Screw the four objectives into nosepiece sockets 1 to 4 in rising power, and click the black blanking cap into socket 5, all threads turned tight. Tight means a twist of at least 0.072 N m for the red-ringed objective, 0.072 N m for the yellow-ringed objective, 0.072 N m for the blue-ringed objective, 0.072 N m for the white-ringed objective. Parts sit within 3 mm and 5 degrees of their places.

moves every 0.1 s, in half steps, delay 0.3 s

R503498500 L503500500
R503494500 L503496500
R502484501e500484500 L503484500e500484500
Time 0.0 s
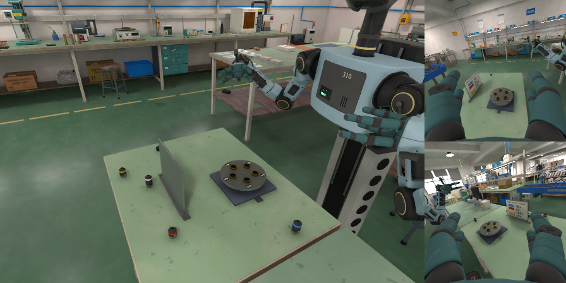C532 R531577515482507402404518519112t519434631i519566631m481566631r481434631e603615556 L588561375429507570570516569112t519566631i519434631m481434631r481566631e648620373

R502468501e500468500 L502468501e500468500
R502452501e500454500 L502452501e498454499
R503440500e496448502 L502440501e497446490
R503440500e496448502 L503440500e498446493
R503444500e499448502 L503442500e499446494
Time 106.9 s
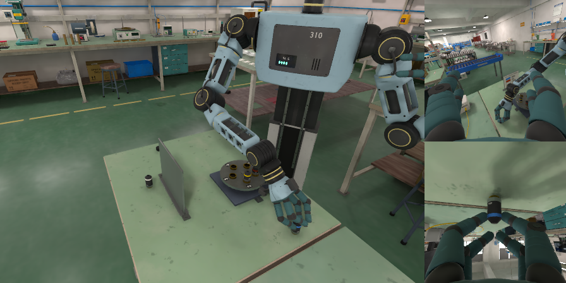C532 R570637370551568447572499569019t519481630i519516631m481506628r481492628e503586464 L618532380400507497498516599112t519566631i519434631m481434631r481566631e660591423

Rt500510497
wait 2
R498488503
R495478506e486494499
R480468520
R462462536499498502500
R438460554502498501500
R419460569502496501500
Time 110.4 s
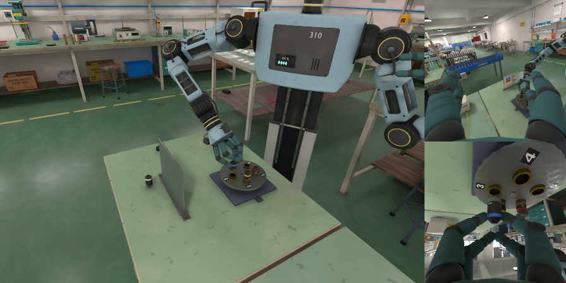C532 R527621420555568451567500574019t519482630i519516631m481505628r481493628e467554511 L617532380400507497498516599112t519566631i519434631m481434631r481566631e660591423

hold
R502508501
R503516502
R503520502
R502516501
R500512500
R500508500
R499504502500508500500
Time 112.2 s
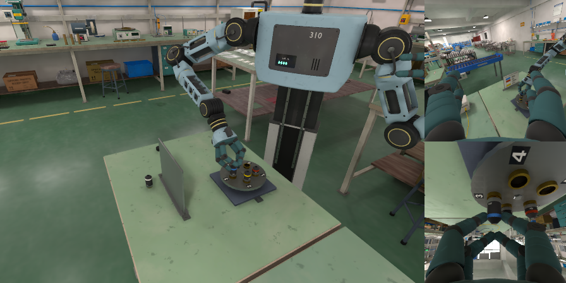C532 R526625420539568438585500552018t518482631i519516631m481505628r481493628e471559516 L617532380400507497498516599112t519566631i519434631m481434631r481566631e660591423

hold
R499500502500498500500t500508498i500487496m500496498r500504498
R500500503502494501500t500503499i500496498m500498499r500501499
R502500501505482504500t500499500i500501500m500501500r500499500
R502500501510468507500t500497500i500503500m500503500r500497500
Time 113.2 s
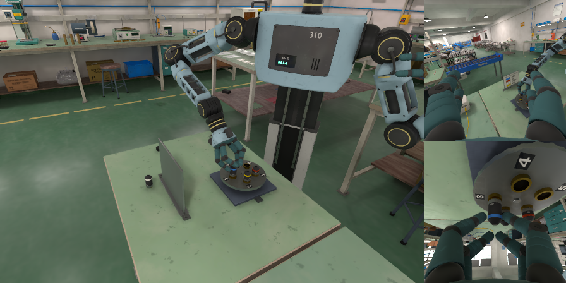C532 R526625420544574449575501566027t518477631i519520631m481509628r481489628e469558512 L617532380400507497498516599112t519566631i519434631m481434631r481566631e660591423

R510496510508384526500r500496501e510522392
R507498510502382527500r500497501e515514393
R503500512498380526500
R500502513493380522500m500501500
R497502513491380518500
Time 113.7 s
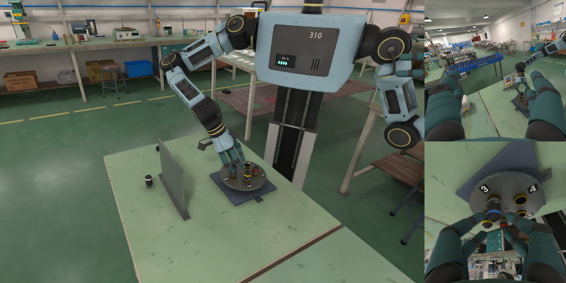C532 R529625422550586498503500600034t518475631i519525631m481524631r481477631e468562493 L617532380400507497498516599112t519566631i519434631m481434631r481566631e660591423

R494500511489378514500
R491500511489378511500
R488500509490378507500
R487500507492378504500
R488500503494376501500
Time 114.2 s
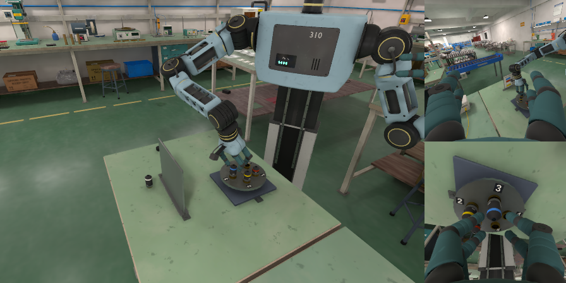C532 R528625424526593527428501569034t518475631i519525631m481525631r481475631e473563474 L618532380400507497498516599112t519566631i519434631m481434631r481566631e660591423

R486500502497376500500
R488498499499376502500
R487498497499378502500
R489498494500378500500
R489500491500378500500
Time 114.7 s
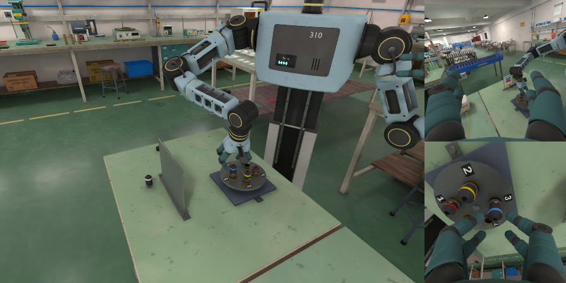C532 R524626425491595530404500472034t518475631i519525631m481525631r481475631e476560464 L618532380400507497498516599112t519566631i519434631m481434631r481566631e660591423

R493500490500376500500
R496500489500376500500
R499498489500378500500
R499498489500380500500
R502498491500394500500
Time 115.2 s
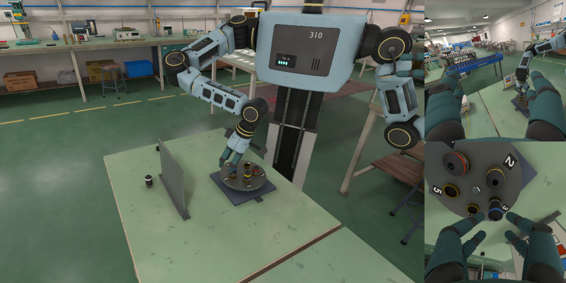C532 R521626423471595510467499406034t518475631i519525631m481525631r481475631e476555459 L618532380400507497498516599112t519566631i519434631m481434631r481566631e660591423

R502500494500414500500
R502500497502442501500
R501500498502464501500
R500498500500482500500
hold
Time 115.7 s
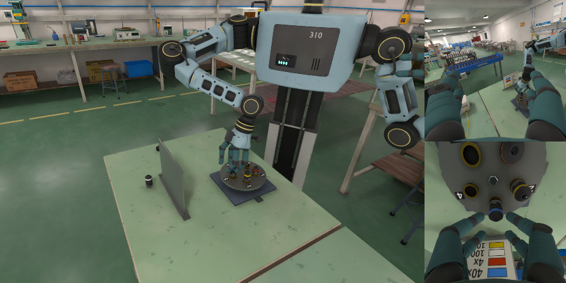C532 R521625420473595485546499411034t518475631i519525631m481525631r481475631e473547459 L618532380400507497498516599112t519566631i519434631m481434631r481566631e660591423

hold
hold
R502502501500502500500t500505500i500494500m500494500r500506500
R504506501500504500500t500502500i500498500m500498500r500502500
R503504502500510500500t500504499i500492498m500492498r500508498
R500502503500518500500t500504500i500495500m500495500r500505500
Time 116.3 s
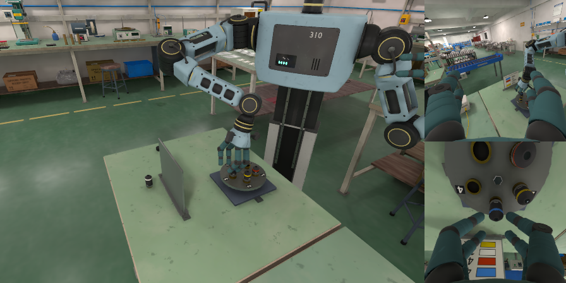C532 R522625419474595482556500417034t518475631i519525631m481525631r481475631e472546460 L618532380400507497498516599112t519566631i519434631m481434631r481566631e660591423

R498500506500540500500
R495500509500562500500t500503501i500497501m500497501r500503501
R497500513500592500500t500499500i500501500m500498500
R498500516500616500500t500503499i500494498m500494498r500505498
R502500517500630500500t500507497i500487495m500489495r500511495
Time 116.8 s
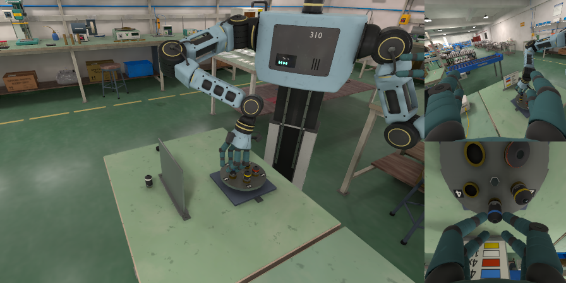C532 R522626419472595486546500411022t518481631i519519631m481518631r481482631e473547459 L618532380400507497498516599112t519566631i519434631m481434631r481566631e660591423

R504500518500634500500t500510496i500483494m500486494r500514494
R505500516500636500500
R508498516500636500500t500510497i500483494m500493497r500507497
R512498514500636500500m500495498r500505498
R513500513500634500500
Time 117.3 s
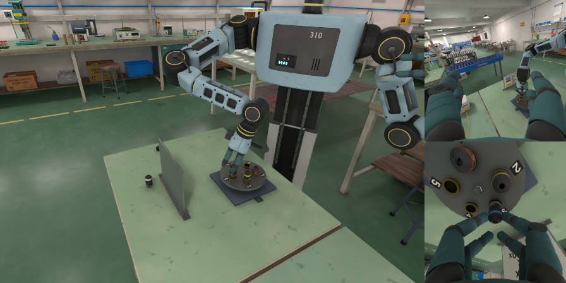C532 R522626422470595508473500404019t518482630i519518631m481511629r481489629e476554458 L618532380400507497498516599112t519566631i519434631m481434631r481566631e660591423

R514500508500634500500t500509497
R515500507500634500500
R516500502500636500500
R514500501500636500500
R514500498500636500500
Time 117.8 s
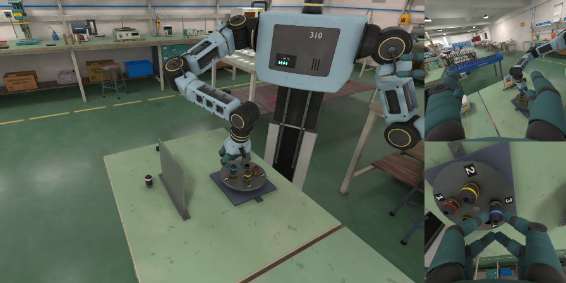C532 R525626425496595531401500485018t519483630i519518631m481506627r481494627e476560463 L618532380400507497498516599112t519566631i519434631m481434631r481566631e660591423

R514500495500634500500
R510500493500634500500
R509498492498636499500
R506498489498636499500
R504500488498636499500
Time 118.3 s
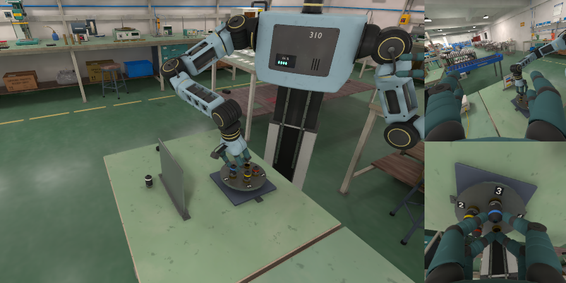C532 R528626423524595520438499578018t519483630i519518631m481506627r481494627e472563475 L617532380400507497498516599112t519566631i519434631m481434631r481566631e660591423

R501500488498634499500
R499498489498636499500
R495498491498636499500
R492498491498636499500
R490498493499636502500
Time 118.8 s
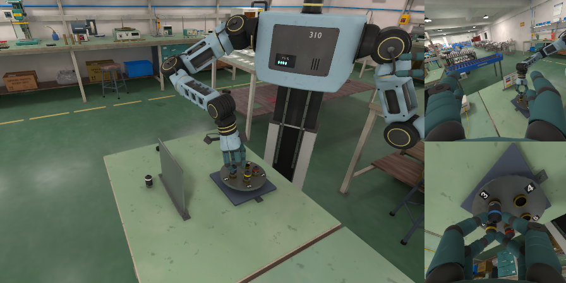C532 R529626420529595490536499593018t519482630i519517631m481506627r481494627e470565488 L617532380400507497498516599112t519566631i519434631m481434631r481566631e660591423

R489498494499628502500
R492498497497590500500
hold
R500498500
hold
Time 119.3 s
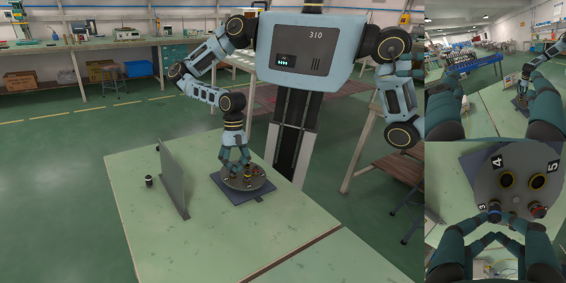C532 R526626418505595471599500517018t519482630i519517631m481506627r481494627e475572493 L617532380400507497498516599112t519566631i519434631m481434631r481566631e660591423

hold
Rt500508498i500488496m500496499r500504499
R503498500500492500500t500503500i500496499m500499500r500501500
R504496501500470500500t500499500i500501500m500501500r500499500
R507496500500442500500t500497500i500503500m500503500r500497500
R510494503500408500500t500497500i500504500m500504500r500496500
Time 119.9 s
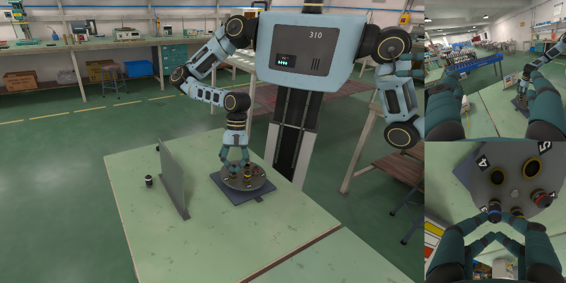C532 R525626417499595469600500497018t519482630i519517631m481506627r481494627e477575493 L617532380400507497498516599112t519566631i519434631m481434631r481566631e660591423

R514494505500384500500m500503500r500497500
R513492510498368499500t500499500
R512494514498364499500t500501500m500507502r500493502
R508496516498362499500t500501500i500501500m500509503r500491503
R505498516500362500500t499500500m500509503r500491503
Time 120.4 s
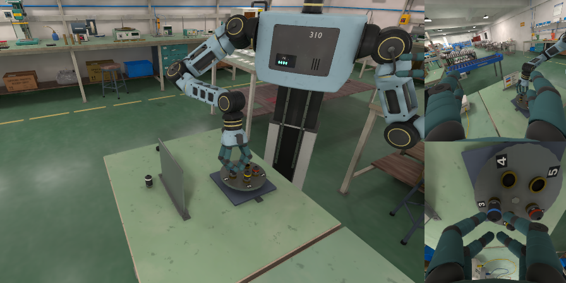C532 R527626417511595472593500536025t519479631i519520631m481509627r481491628e473570493 L617532380400507497498516599112t519566631i519434631m481434631r481566631e660591423

R503498515500362500500t500499500m500507502r500493502
R501498516500362500500
R497498518500362500500
R493498515500362500500
R491498515500362500500m500501500r500499500
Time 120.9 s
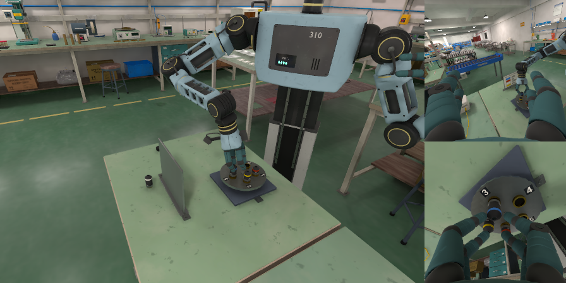C532 R529625421530595499506500600027t518479631i519522631m481519630r481481630e471565485 L617532380400507497498516599112t519566631i519434631m481434631r481566631e660591423

R489500511500362500500
R487500510500362500500
R485500506500362500500
R485498503500362500500
R483498499500364500500
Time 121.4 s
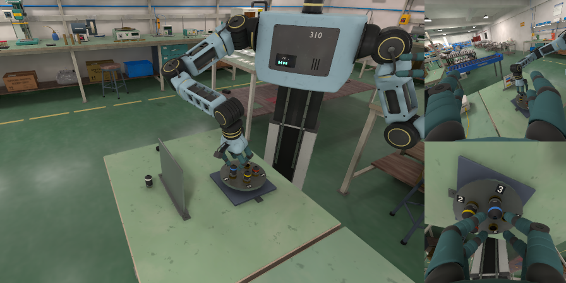C532 R528625425516595526416500554028t519478631i519522631m481521631r481479631e474563472 L617532380400507497498516599112t519566631i519434631m481434631r481566631e660591423

R485498496500364500500
R486500495500364500500
R489500491500362500500
R491500488500362500500
R494500488500362500500
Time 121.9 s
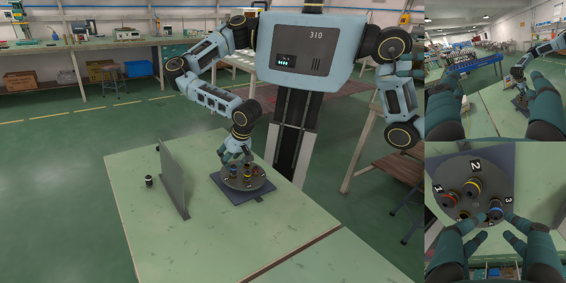C532 R524625425486595527412500453028t519478631i519522631m481522631r481478631e476559461 L618532380400507497498516599112t519566631i519434631m481434631r481566631e660591423

R497502488500364500500
R501504488500364500500
R504506488500370500500
R503504492500410500500
R502502497500454500500
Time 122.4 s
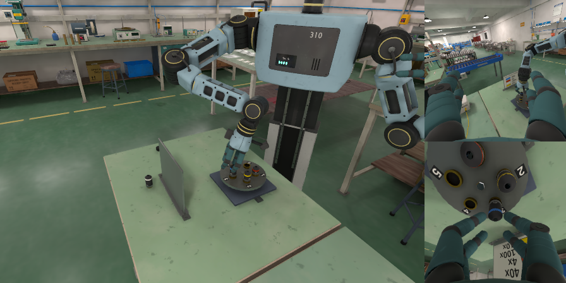C532 R521625421469595500498500400028t519478631i519522631m481522631r481478631e475552458 L618532380400507497498516599112t519566631i519434631m481434631r481566631e660591423

hold
hold
hold
R498498503500508500500t500505500i500495500m500496500r500505500
R498498506500522500500
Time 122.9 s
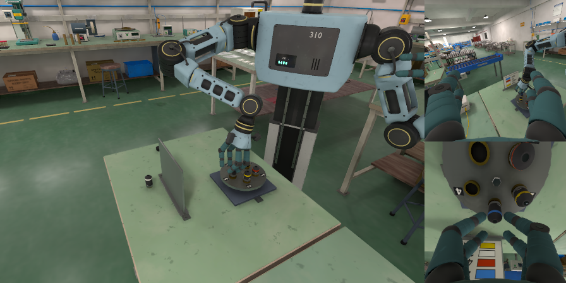C532 R522626419475595482556500417028t519478631i519522631m481522631r481478631e472547460 L618532380400507497498516599112t519566631i519434631m481434631r481566631e660591423

R497500510500562500500t500505500i500495500m500496500
R497500513500602500500t499500500m500496500r500504500
R498500516500630500500t500499500i500499499m500496500r500504500
R501500518500640500500t500504499i500493498m500496499r500505499
R504500518500642500500t500509497i500487495m500491496r500510496
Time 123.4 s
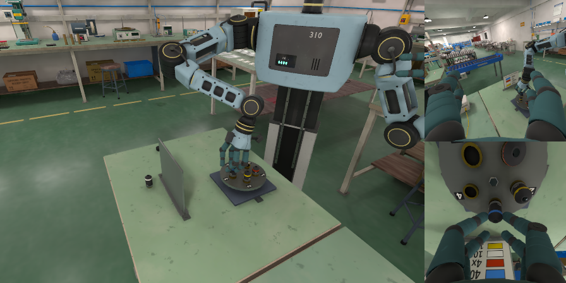C532 R522626420471595489536500407021t519482631i519519632m481518631r481483631e473548459 L617532380400507497498516599112t519566631i519434631m481434631r481566631e660591423

R507500518499642502500t500512496i500482493m500487494r500513494
R509500515499642502500i500482493
R512498514500642500500t500511496i500481493m500492497r500507497
R514498511500642500500
R515498509500642500500
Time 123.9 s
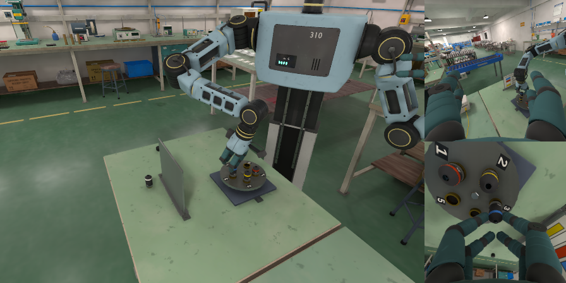C532 R523626424476595520435500424019t518483631i519518631m481508627r481494627e477557459 L618532380400507497498516599112t519566631i519434631m481434631r481566631e660591423

R516500505500642500500
R516500502500642500500
R514498498500642500500
R514498495500642500500
R512500494500642500500
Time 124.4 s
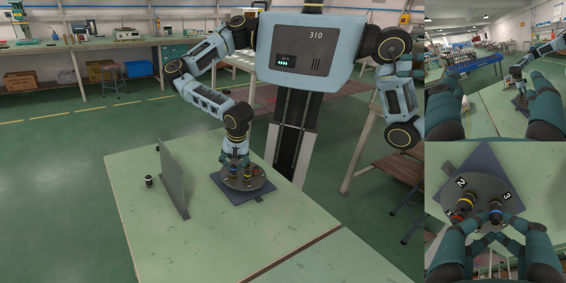C532 R526626425507595530403500523018t518484631i519518631m481507627r481494627e475562466 L617532380400507497498516599112t519566631i519434631m481434631r481566631e660591423

R510500490498642499500
R507498490498642499500
R504498488498642499500
R501498488498644499500
R499498489498644499500
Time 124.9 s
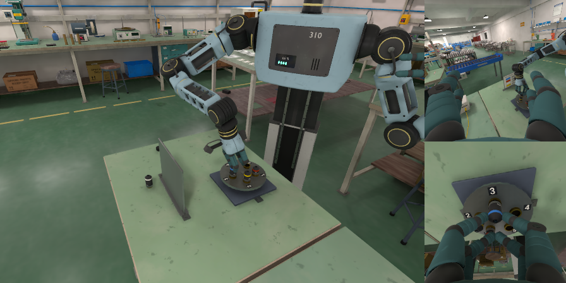C532 R529626422530595508476499597018t519483631i519517631m481506627r481494627e472565480 L617532380400507497498516599112t519566631i519434631m481434631r481566631e660591423

R496498489498642499500
R492498491500642500500
R490498493499642502500
R489498494497636500500
R492498497497594500500
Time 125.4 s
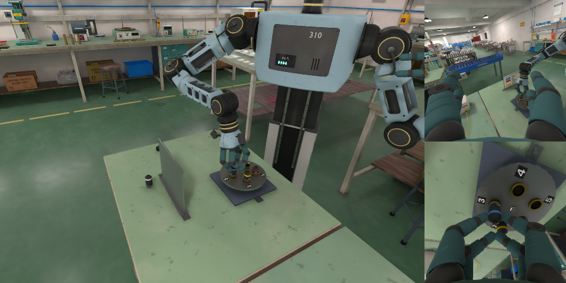C532 R528626418521595478575499566018t518482631i519517631m481506627r481494627e471567492 L617532380400507497498516599112t519566631i519434631m481434631r481566631e660591423

R496498499497548500500
R500498500
Rt500510497i500485494m500498499r500503499
Rt500507498i500490497m500502501r500498501
Rt500506498i500492497m500501500r500499500
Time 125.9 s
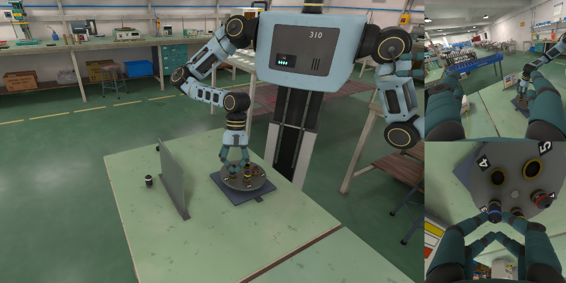C532 R525626417500595470600499497018t518482631i519517631m481506627r481494627e477575494 L618532380400507497498516599112t519566631i519434631m481434631r481566631e660591423

Rt500502499i500497499r500500499
R503498500500492500500t500499500i500501500r500500499
R504496501500470500500t500497500i500503500m500502500r500498500
R507496500500442500500t500496500i500504500m500504500r500496501
R512494504500408500500
R512494507498384499500t500499500m500505501r500494501
